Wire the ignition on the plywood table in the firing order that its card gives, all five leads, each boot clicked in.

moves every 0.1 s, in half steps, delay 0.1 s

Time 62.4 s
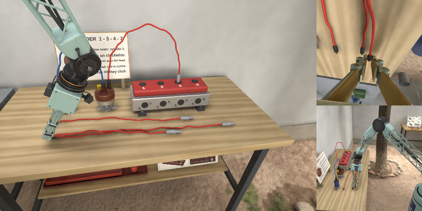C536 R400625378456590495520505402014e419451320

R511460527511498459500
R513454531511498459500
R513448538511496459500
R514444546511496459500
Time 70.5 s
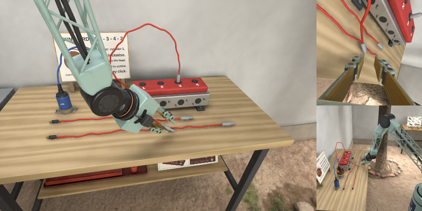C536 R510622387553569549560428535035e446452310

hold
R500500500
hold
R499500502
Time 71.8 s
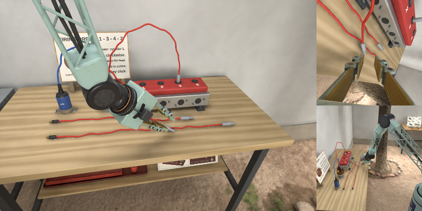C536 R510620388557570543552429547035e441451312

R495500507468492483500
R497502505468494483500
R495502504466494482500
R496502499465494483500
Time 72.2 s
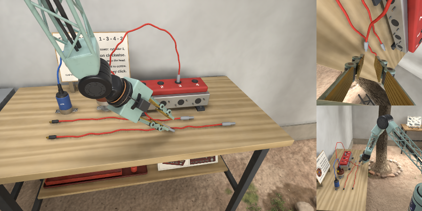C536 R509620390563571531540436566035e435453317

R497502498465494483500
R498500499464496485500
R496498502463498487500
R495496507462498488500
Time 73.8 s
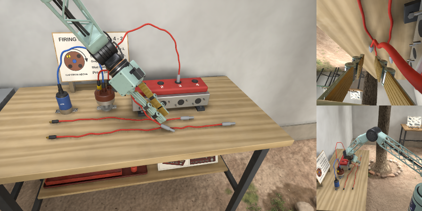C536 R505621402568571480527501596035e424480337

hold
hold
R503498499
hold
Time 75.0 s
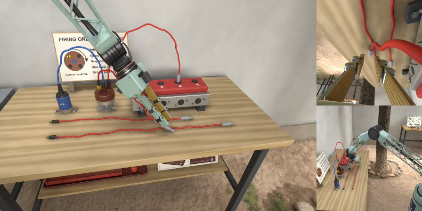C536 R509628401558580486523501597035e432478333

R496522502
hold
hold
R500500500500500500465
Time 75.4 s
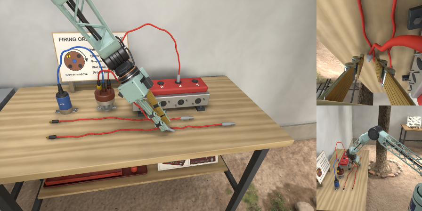C536 R508631401557581487522500597035e432479333

hold
hold
hold
hold
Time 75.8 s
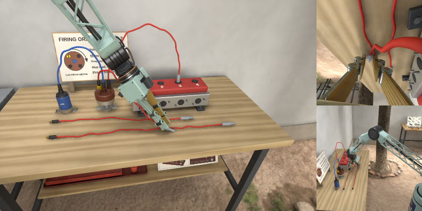C536 R508631401557581487522500597017e432479334

hold
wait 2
R500480500
R499458502502500501500
R490442510508506506500
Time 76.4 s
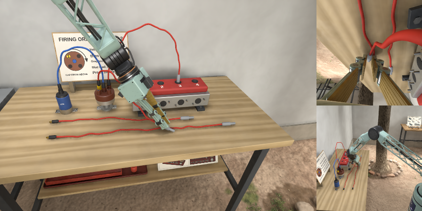C536 R508629401557581487522500598016e432476332

R485442521515514510500
R479442531519520515500
R474442538521522519500
R472444541524522521500
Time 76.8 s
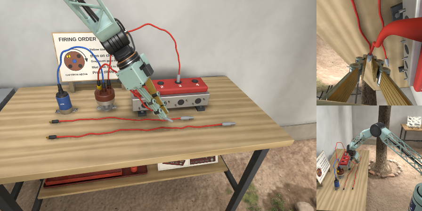C536 R505616406550586491533491594016e431467328

R472448541526520523500
R473452540526520523500
R475454536525520524500
R475460534524520526500
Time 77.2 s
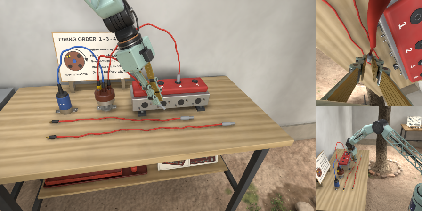C536 R499606414537593500549481585016e433460323

R475462536525520527500
R477464537525520527500
R481468535524520526500
R482470534524520526500
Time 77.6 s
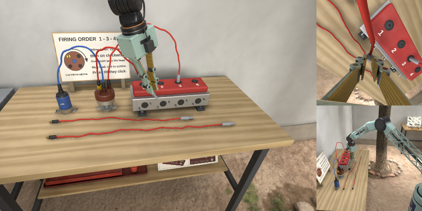C536 R493598422522597511564477573016e436456318

R482474536525520527500
R482476536524520529500
R485480536524520529500
R486482534522520527500
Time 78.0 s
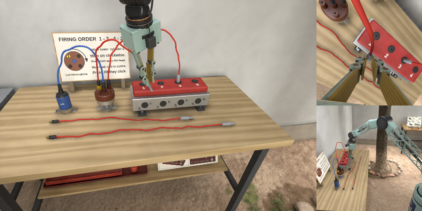C536 R490592429507597524578480559016e440454315

R487486533522520527500
R489490531524520526500
R491492530525520527500
R491494528524520529500
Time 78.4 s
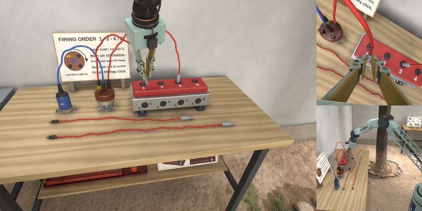C536 R486589437494592540590488541016e444453312

R493498524522520527500
R495504525520516524500
R495512525516514519500
R494526527509508511500
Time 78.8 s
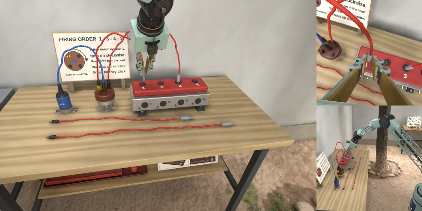C536 R485589441486585551595497530016e448455311

R494532523
R497522515
hold
hold
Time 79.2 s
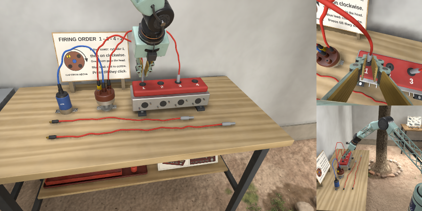C536 R484594445485583554596500528016e449459314

hold
hold
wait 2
R500502500
hold
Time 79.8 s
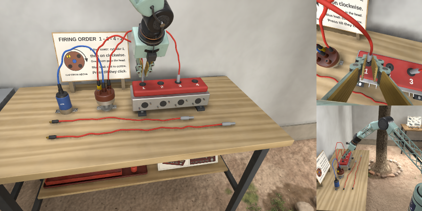C536 R484594445485583554596500528016e449459314

hold
hold
R498508499
R498518499501500498500
R500522500
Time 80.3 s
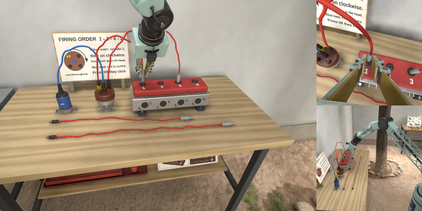C536 R484595445485583554596500528016e449459314

R500520500
R500518500
R499522502
R499514502
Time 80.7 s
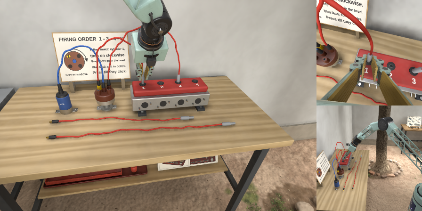C536 R484599445485583555596499528016e450461315

hold
hold
hold
R499516502
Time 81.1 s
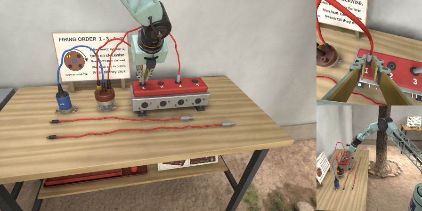C536 R484599445486582555596499528016e450461315

R499524502
R499532502
R499530502
R499536502
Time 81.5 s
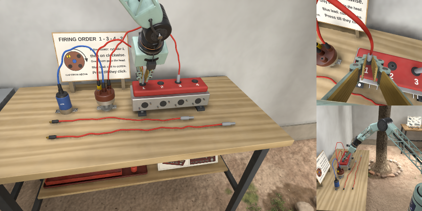C536 R484601445485581557596499528016e451462315

R499542502
R497544501
R497540501
R498518503
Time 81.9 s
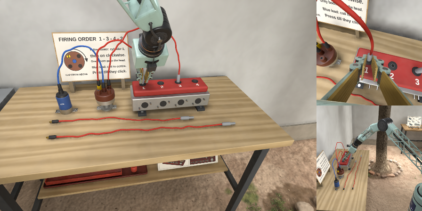C536 R484604445485581556596499528016e451463316

R498498503
R498496503
hold
hold
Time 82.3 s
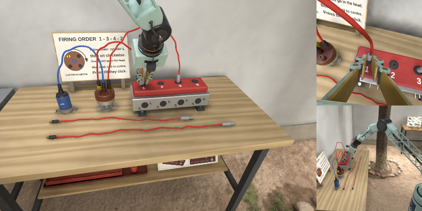C536 R484604445485583554596499527016e450463316

R498496503500500500510
hold
hold
hold
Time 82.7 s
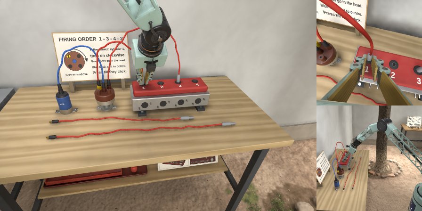C536 R484604445486583554596499527022e450463316

hold
hold
hold
hold
R506478485
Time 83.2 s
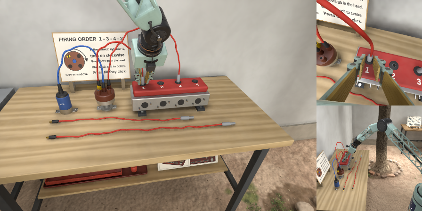C536 R484603445485583554596499527026e450463316

R509456470499502502500
R502454462492510509500
R491478467483518515500
R483498472476524517500
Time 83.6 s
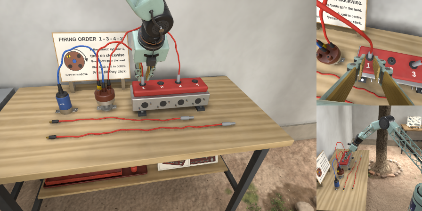C536 R484596439485584552598505520026e449456312

R481498475475524519500
R480502476474524521500
R478508475474524521500
R474508475474524521500
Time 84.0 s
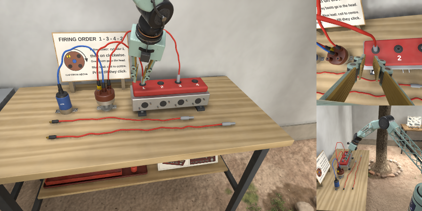C536 R480596433481590540598521500026e448456313

R470508472472524520500
R466512472472524520500
R463512470474524521500
R461514468475524519500
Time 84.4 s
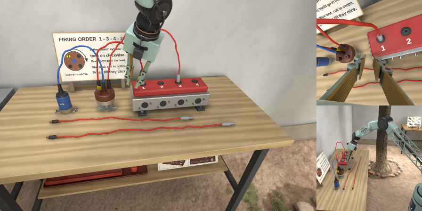C536 R473598427474593527592532477026e447459315

R459514465474524521503
R452516464474522521503
R450518463472522520500
R446518463472522520500
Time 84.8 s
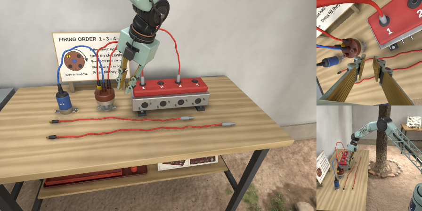C536 R463601420465593516581538455029e446461317

R442518460472524520500
R438520460472524520500
R432522461472522520500
R429524459472522520500
